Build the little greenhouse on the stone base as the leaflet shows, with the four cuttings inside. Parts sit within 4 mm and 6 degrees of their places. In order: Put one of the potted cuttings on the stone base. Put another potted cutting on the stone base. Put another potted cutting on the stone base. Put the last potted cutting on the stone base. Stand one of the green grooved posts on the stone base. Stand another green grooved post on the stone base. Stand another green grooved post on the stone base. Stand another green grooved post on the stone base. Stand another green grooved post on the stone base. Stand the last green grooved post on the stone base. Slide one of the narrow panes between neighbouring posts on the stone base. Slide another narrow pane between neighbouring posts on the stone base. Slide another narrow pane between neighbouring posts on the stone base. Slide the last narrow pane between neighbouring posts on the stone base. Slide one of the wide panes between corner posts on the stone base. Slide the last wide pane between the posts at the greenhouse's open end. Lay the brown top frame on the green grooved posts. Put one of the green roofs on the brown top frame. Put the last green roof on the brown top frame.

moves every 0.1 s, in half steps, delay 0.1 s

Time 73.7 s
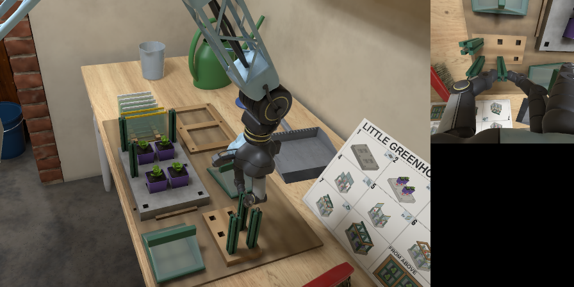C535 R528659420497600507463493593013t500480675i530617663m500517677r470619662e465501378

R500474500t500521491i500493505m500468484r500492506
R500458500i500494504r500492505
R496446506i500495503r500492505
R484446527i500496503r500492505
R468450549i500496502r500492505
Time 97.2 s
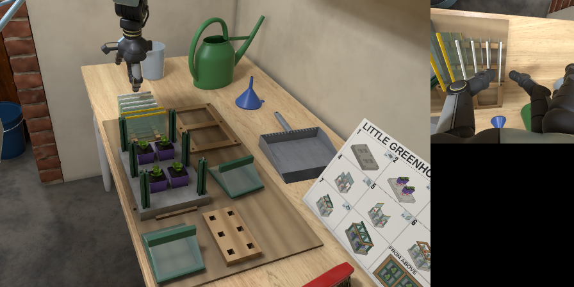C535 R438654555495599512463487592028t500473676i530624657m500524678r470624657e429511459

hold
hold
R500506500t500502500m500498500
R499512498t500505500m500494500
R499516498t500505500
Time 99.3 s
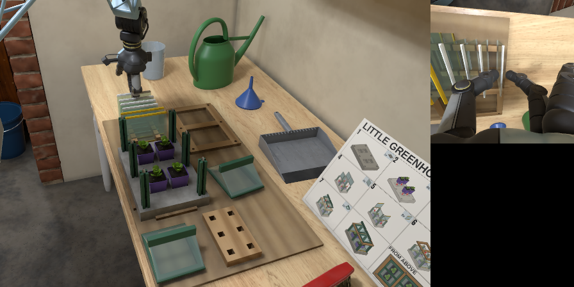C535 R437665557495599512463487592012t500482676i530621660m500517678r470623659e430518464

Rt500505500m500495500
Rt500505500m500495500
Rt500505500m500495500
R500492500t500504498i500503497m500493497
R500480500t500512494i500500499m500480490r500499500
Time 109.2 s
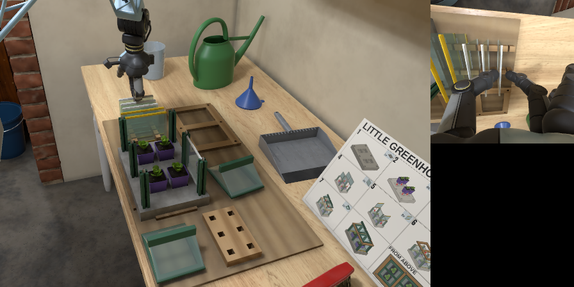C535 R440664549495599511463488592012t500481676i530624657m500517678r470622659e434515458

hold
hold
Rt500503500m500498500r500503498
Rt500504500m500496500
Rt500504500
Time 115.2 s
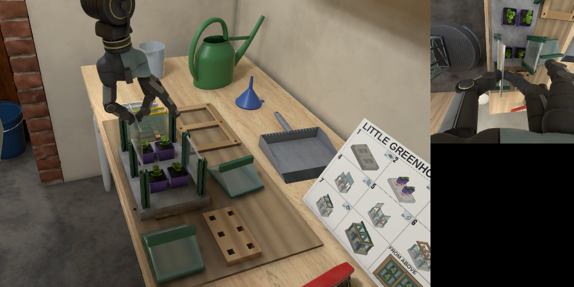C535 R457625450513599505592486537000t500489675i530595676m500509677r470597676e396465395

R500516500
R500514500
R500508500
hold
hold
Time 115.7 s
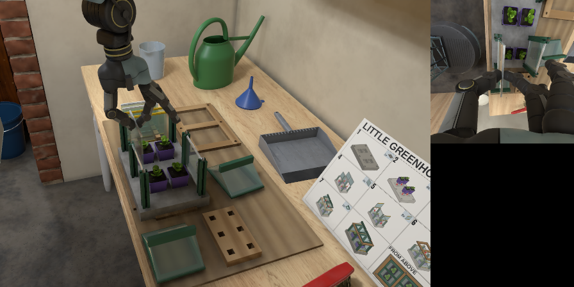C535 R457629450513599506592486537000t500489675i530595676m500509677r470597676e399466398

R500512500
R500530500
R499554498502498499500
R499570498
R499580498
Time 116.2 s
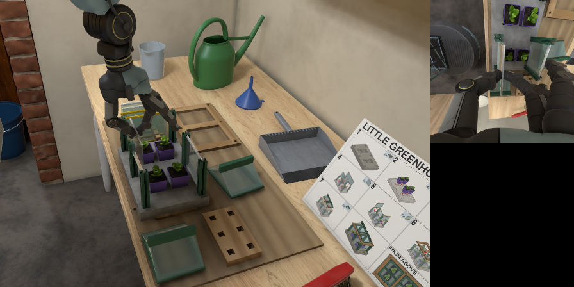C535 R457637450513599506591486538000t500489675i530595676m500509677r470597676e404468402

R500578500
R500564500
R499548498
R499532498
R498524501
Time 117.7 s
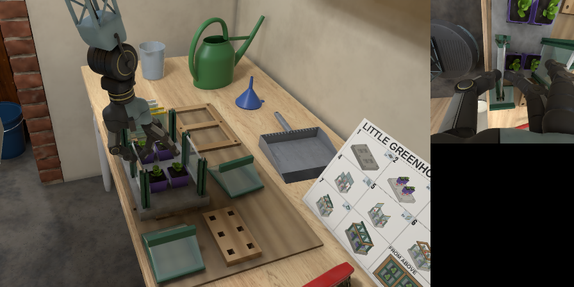C535 R457654450513599507591485538002t500486675i530595676m500512677r470597676e417478419

R498450505501496502500t500496499m500503499
R495458527501484502500t500496500i500505497m500503500r500505497
R494472555498472501500t500497501i500516492m500503501r500515491
R491486584498460501500t500498501i500517491r500516490
R485492598498454501500t500498501i500516490m500502501r500516489
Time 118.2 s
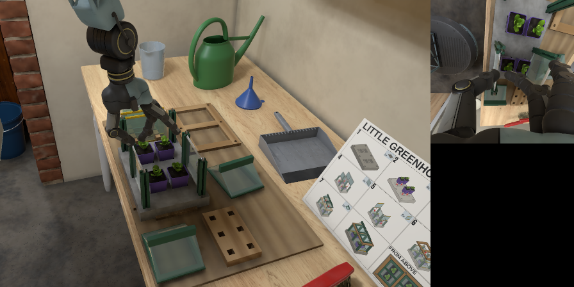C535 R456644458512599508585486551009t500482675i530606671m500515677r470606671e412473411

R487496602500452500500i500514490r500514490
R485500605501450502500i500511491r500511492
R485504605501450502500i500507494r500506495
R487504604501450502500i500504497
R485506605502450499500
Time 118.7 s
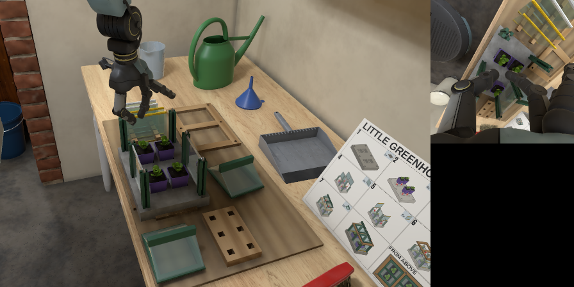C535 R452644485507599511554487583012t500481676i530623658m500516678r470624658e418478418

R487508604502450499500i500501499r500501499
R487510604500452500500
R487512604500452500500
R485516605503452501500
R485518603503450501500
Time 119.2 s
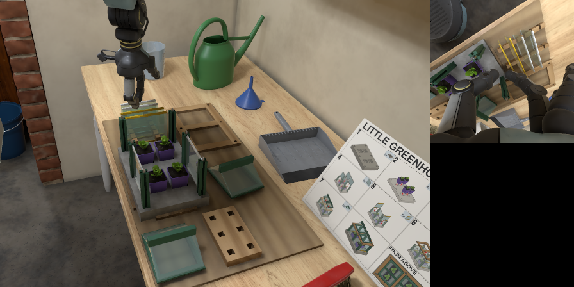C535 R448647513501599512511488599012t500481676i530624657m500516678r470625657e429488430

R487522602502450499500
R486528600502452499500
R489536584502458499500
R494542561502464499500
R495542534502478499500
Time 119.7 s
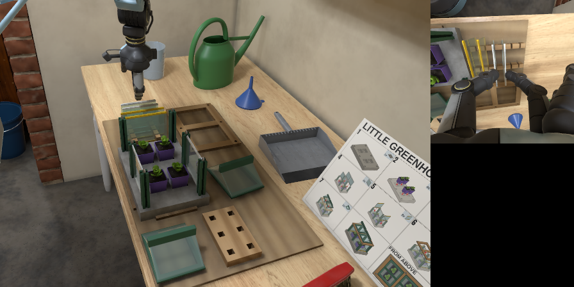C535 R444654538496599511469488594012t500481676i530624657m500516678r470625657e439505444

R498540511502492499500
R497532503
R498522505
R498518507
R498516505
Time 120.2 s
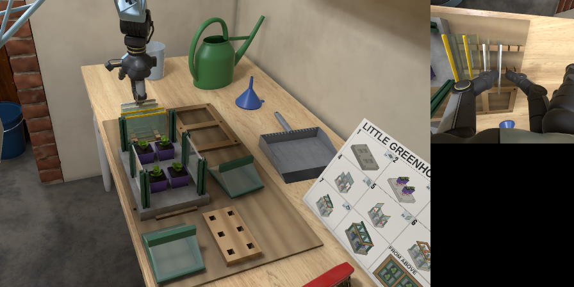C535 R443663542495599511463488592012t500481676i530624657m500516678r470625657e442513450

hold
R498502501
hold
R500500500
hold
hold
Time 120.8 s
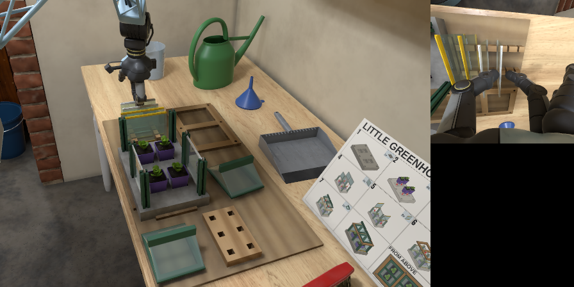C535 R443665542495599511463488592012t500481676i530624657m500516678r470625657e442515452

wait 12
Rt500503500m500497500
Rt500505500m500496500
Rm500496500
Rt500505500m500496500
Rt500505500m500496500
Rt500505500m500496500
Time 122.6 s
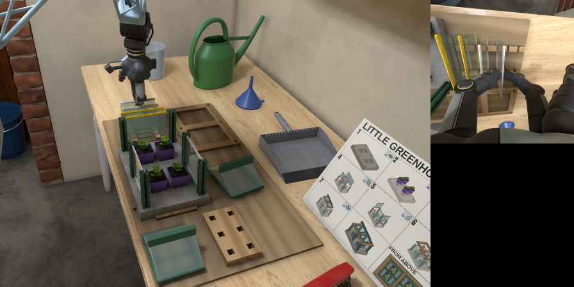C535 R443665542495599511463488592002t500486676i530624657m500512678r470625657e442515452

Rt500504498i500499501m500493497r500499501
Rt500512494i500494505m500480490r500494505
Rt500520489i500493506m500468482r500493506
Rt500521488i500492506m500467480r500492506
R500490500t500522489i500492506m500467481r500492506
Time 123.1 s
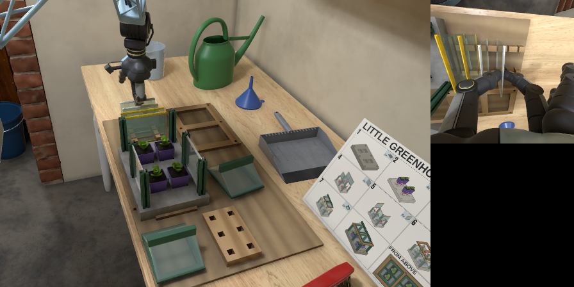C535 R443665542495599511463488592000t500489675i530619662m500510677r470619662e442515452

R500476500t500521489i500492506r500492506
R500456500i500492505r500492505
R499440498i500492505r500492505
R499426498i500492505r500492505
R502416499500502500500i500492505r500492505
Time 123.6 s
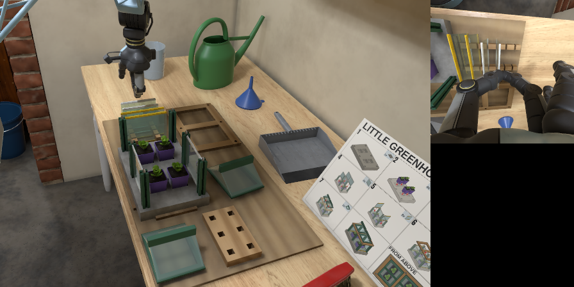C535 R443654542496599512463487592000t500492674i530607670m500506676r470607670e441510448

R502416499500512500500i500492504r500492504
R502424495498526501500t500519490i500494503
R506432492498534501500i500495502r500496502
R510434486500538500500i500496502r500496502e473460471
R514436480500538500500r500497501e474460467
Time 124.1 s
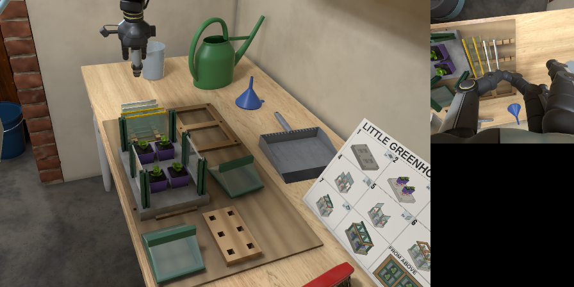C535 R444634541498599512481488597000t500491674i530597675m500507677r470597675e434498441

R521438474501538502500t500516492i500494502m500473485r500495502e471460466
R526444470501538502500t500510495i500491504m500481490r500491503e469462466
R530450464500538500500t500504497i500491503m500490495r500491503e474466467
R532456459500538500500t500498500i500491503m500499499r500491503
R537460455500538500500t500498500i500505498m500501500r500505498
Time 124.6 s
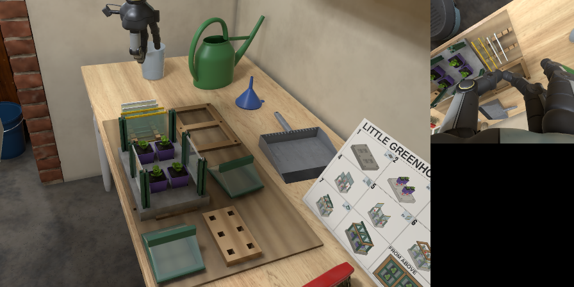C535 R450619534502599513517487598000t500490674i530586680m500508677r470587679e426488431

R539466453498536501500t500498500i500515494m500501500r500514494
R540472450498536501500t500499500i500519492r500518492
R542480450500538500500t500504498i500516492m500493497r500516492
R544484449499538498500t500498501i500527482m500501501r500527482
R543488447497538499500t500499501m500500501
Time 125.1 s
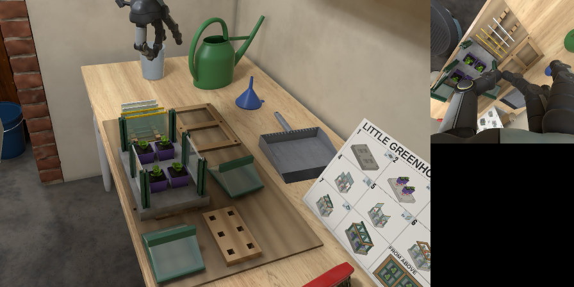C535 R461612521506599512549486586000t500488674i530606671m500508677r470605671e421481422

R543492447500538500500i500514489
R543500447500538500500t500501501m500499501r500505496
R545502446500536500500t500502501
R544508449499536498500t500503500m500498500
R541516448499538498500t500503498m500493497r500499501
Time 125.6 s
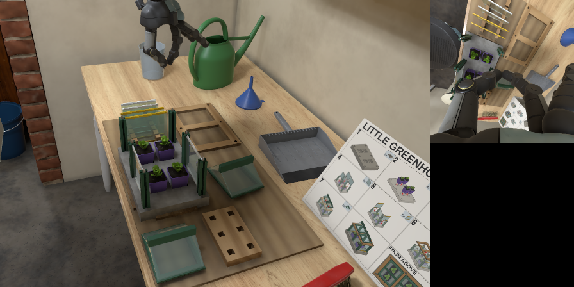C535 R473611507510599509576486564000t500487676i530624657m500509679r470625657e418477417

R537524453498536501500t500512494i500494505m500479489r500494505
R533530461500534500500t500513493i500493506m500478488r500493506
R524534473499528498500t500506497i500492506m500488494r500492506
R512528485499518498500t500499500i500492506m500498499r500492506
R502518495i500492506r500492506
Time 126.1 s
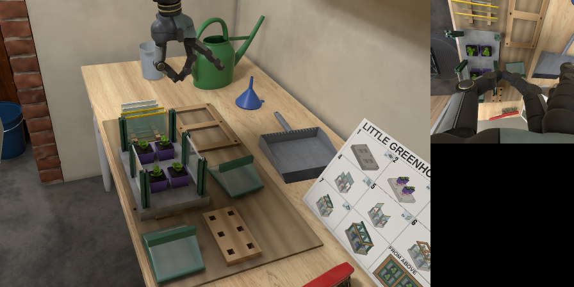C535 R481618497512599506591486539000t500489675i530616664m500507677r470617663e419478418

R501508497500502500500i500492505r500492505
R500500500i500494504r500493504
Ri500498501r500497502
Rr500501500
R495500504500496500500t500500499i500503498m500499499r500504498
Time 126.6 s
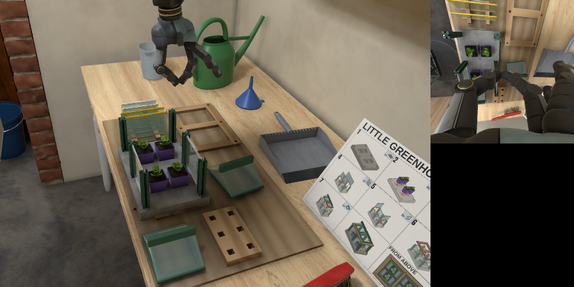C535 R482620496513599505592486537000t500487675i530608669m500507678r470608669e420479419

R489498512500490500500t500496500i500509494m500505500r500509494
R476502527500476500500t500493501i500513490m500510501r500514490
R459508548500460500500t500493501i500513490m500510501r500513490
R447514561500450500500
R443518566500444500500t500498500
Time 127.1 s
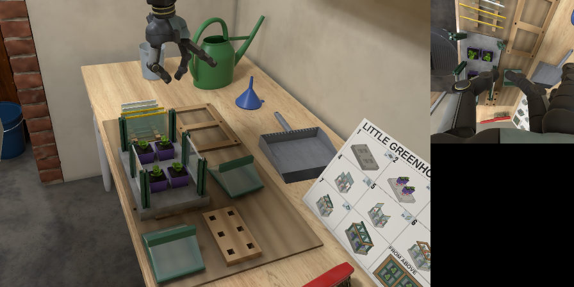C535 R475621504511599508582486556012t500481676i530622659m500517678r470623659e420480420

R441522569500442500500
R441526569500440500500m500499500
R443530568501440502500m500499500
R444534566501442502500t500501501
R446540565501442502500
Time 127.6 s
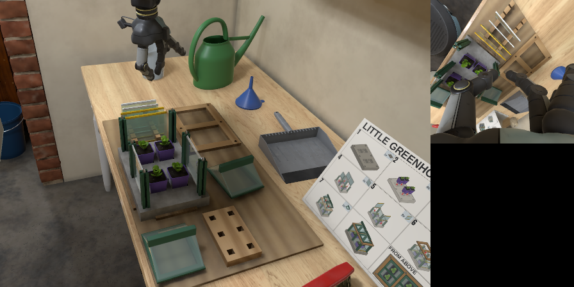C535 R459627522506599512541487590014t500480676i530624657m500518678r470624657e425485428

R446546563500442500500t500501500
R452554557500442500500
R456562551500442500500
R466570542501444502500e549562538
R474574530501448502500e552564533
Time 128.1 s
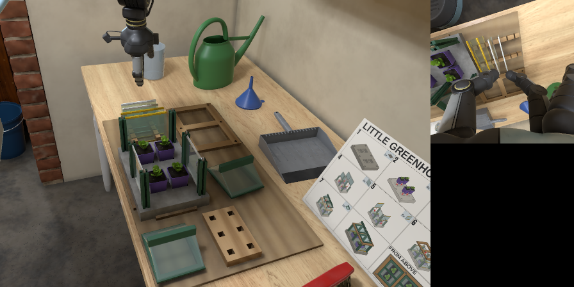C535 R446642538499599511488488599013t500481676i530625657m500517678r470624657e434498440

R489564517503460501500
R496546506502476499500
R498524501502488499500
hold
hold
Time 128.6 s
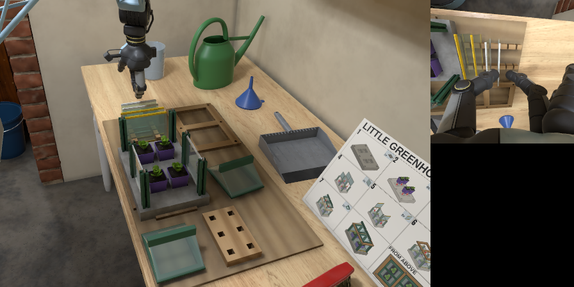C535 R443654541495599511462488592013t500481676i530625657m500517678r470624657e443509446

hold
R500502500
R500510500
R502522499
R502530499
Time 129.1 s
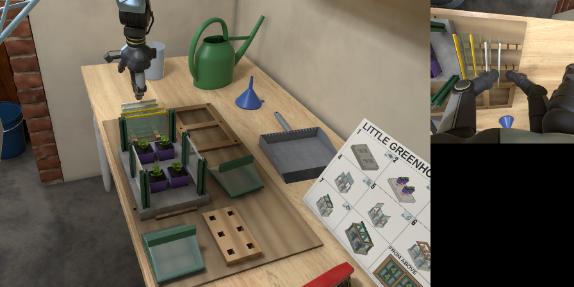C535 R443656541495599511463488592013t500481676i530625657m500517678r470624657e443510446

R502532499
R499528503
R498524505
R496520508
R496514508
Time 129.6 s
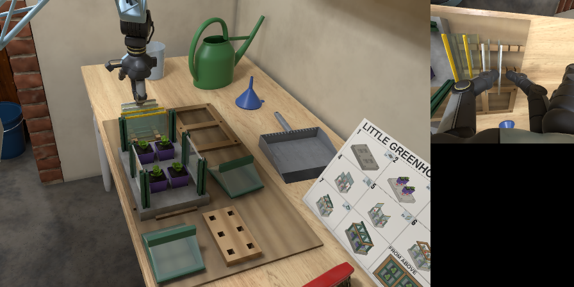C535 R443663542495599511463488592013t500481676i530625657m500517678r470624657e444514450

R498508505
hold
hold
hold
Rt500503500m500496500
Rt500505500m500494500
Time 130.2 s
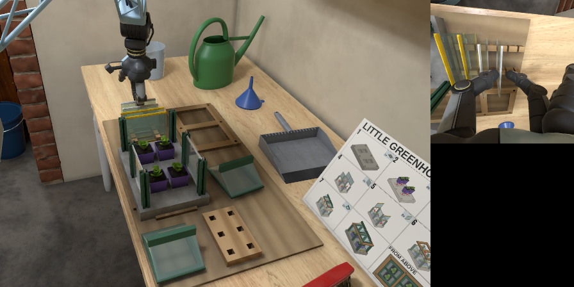C535 R443665543495599511463488592013t500481676i530625657m500517678r470624657e444516451

Rm500494500
Rt500505500m500494500
Rt500505500m500494500
Rt500501500m500498499
Rt500508496i500497503m500486493r500498501
Rt500516491i500493506m500474485r500495504
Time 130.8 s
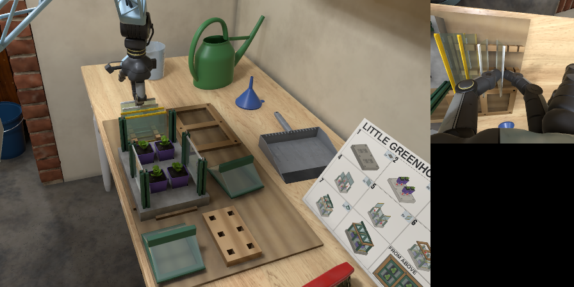C535 R443665543495599511463488592001t500486676i530625657m500510679r470624657e444516451

Rt500523488i500493506m500466479r500493506
Rt500521489i500492506m500467480r500492506
R499492498i500492506r500492506
R499478498i500492506r500492506
R500458500i500492505r500492505
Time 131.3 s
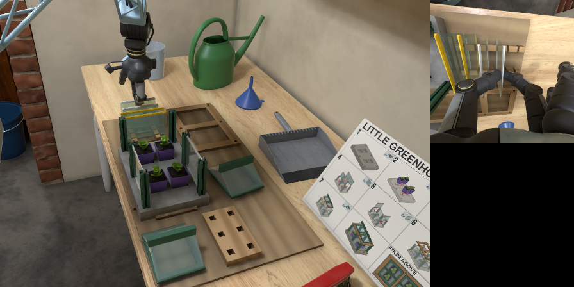C535 R443665543495599511463488592000t500488675i530614665m500509677r470614665e444516451

R500442500i500492505r500492505
R500426500i500493504r500492505
R502416499500502500500i500493504r500492505
R502414499500512500500
R502422495500524500500i500496502
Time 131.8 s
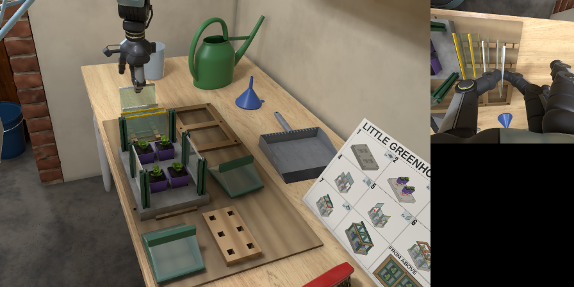C535 R443648543496599512463487592000t500488675i530603673m500509677r470603673e441507444

R506430492499534503500
R510434486499538503500i500497501
R515436482500538500500
R519438474500538500500i500497501m500467481
R525442468500538500500
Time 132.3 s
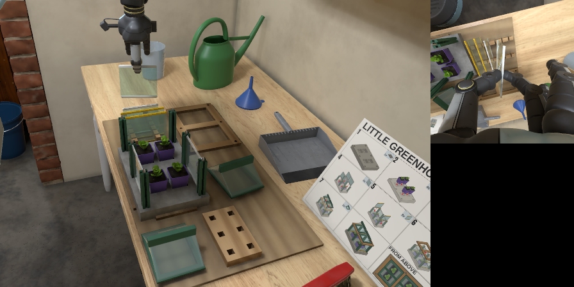C535 R445630540499599513491487599000t500488675i530597675m500509677r470599675e432495437

R530448464500538500500
R533454461500536500500
R534460458500536500500
R539466453498538501500
R540472450498538501500
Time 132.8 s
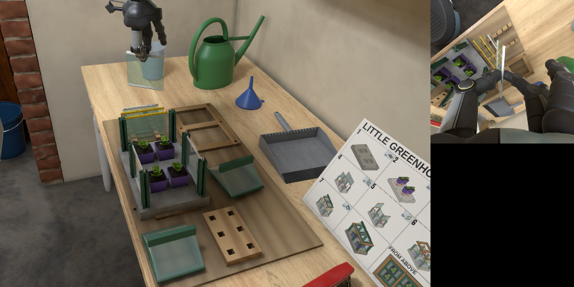C535 R453616530503599513526486596000t500488675i530596676m500509677r470599675e425485427

R542476450499538498500
R543482447499538498500e488482470
R542488445500538500500
R545494446500536500500
R543498447500536500500
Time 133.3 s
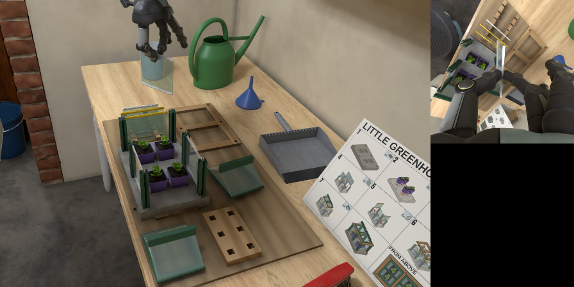C535 R464611517508599511557486581000t500488675i530596676m500509677r470599675e421479419

R543502447498538501500
R544506449500538500500
R544514449499538498500
R538522451499536498500
R532532459497534499500
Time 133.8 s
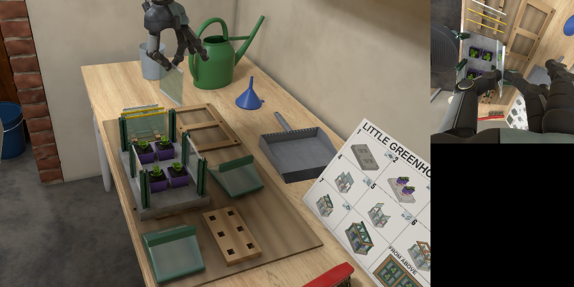C535 R476612503511599508582486556000t500488675i530596676m500509677r470599675e419478416

R524534471500528500500
R512530485500518500500
R506516492499510498500
R502506499
hold
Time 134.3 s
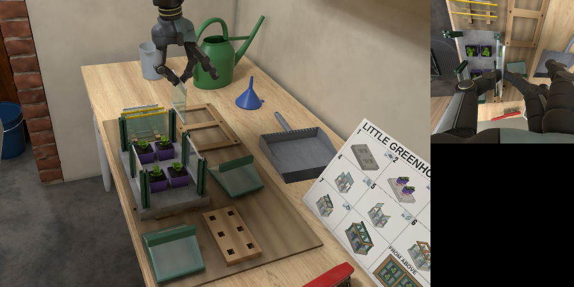C535 R482620496513599505592486537000t500488675i530596676m500509677r470599675e421479418

hold
hold
R500508500
R501518502
R501526502
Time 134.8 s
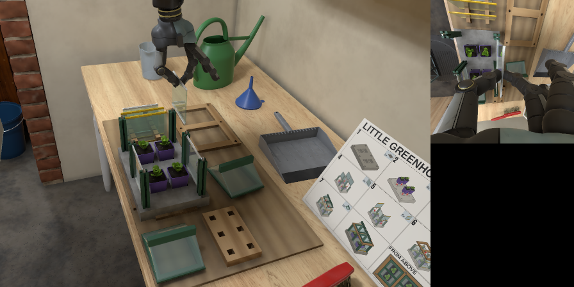C535 R482621496513599505592486537000t500488675i530596676m500509677r470599675e421479419

R501526502
R502522499
R502518499
R500518500
R500516500
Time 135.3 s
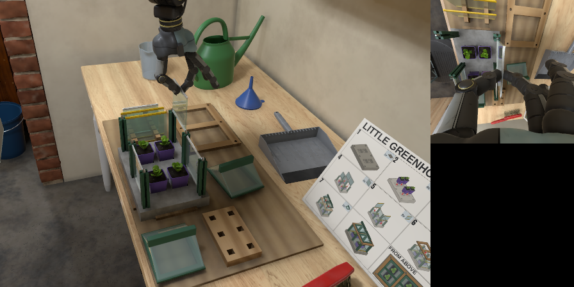C535 R482627497513599505592486537000t500488675i530596676m500509677r470599675e423482422

hold
hold
hold
hold
R497510499
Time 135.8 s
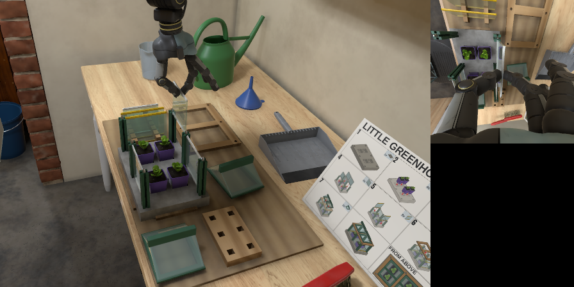C535 R482629497513599505592486537000t500488675i530596676m500509677r470599675e424482423

R497522497502498499500
R497538497
R497550497503500497500
R497560499
R498566501
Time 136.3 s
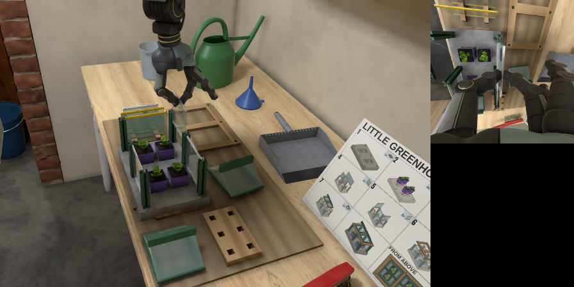C535 R482638496514599507591484537000t500488675i530596676m500509677r470599675e426485425

R500566500
R501562497
R499548498
R498534501
R500522500
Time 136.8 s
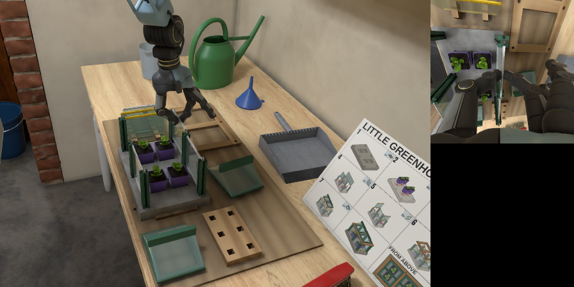C535 R482654496514599507591484537000t500488675i530596676m500509677r470599675e431492434

R500516500
R500510500
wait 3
Rt500514493i500499500m500478489
R499498498t500503499i500499500m500494498
Rt500499500i500501500m500501500
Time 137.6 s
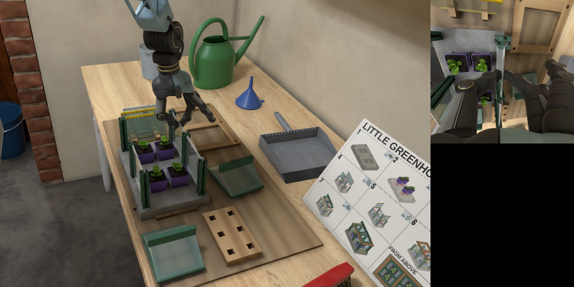C535 R482657497515599507591484537000t500488675i530595676m500509677r470599675e432494436

R500496500i500501500
R500486500t500500499
R500470500500498500500t500499499m500500499
R500454500500496500500t500497499m500503499
R499444503501490502500t500494500i500512494m500506499r500511494
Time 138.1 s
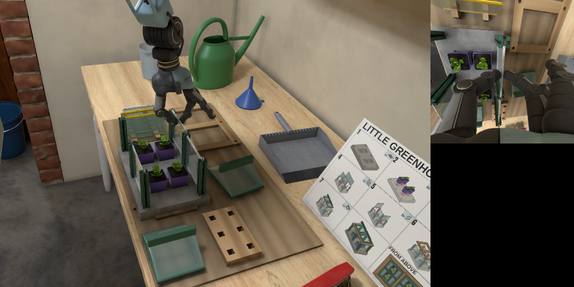C535 R481652497515599507591484538003t500485675i530596676m500511678r470599675e431493434

R484448516499472503500t500495501i500518489m500506501r500518488
R469460532498454501500t500498501i500521486m500503501r500517489
R455476547498444501500i500516489m500501501
R449490556499442503500i500510493
R448500556499440503500i500506495r500508493e529516498
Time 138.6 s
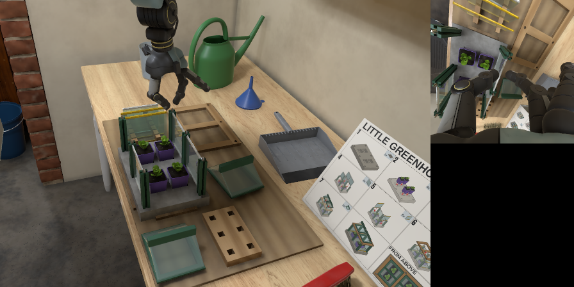C535 R474642504511599511572485567012t500481675i530621661m500517678r470617664e430488427

R448506556499440503500
R448510556500440500500i500502498
R448516556500440500500t500499500i500504496
R448520556499440503500r500501499
R449524556499440503500r500501499
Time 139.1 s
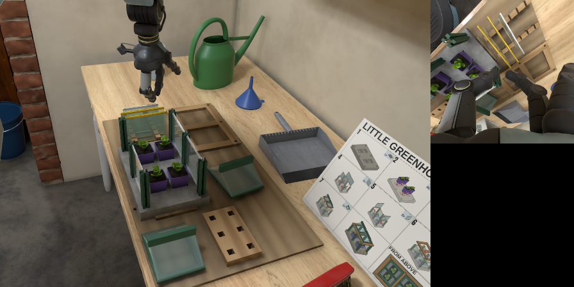C535 R460644519504599513525486596013t500481676i530622660m500517678r470624658e437493430

R451530555500440500500
R452536551500440500500
R461542541500444500500
R474546528500452500500
R486544515500470500500
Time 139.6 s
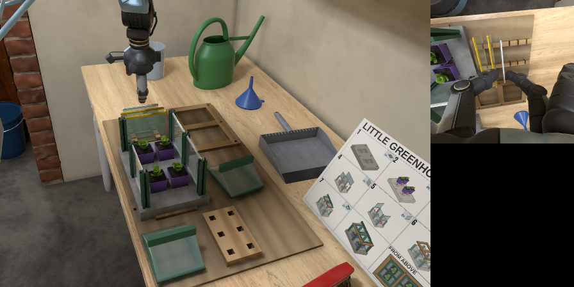C535 R448654532497599511472488595013t500480676i530622660m500517678r470625657e445505438

R494542506500486500500
R498534505
R498524507
R496518508
R498516505
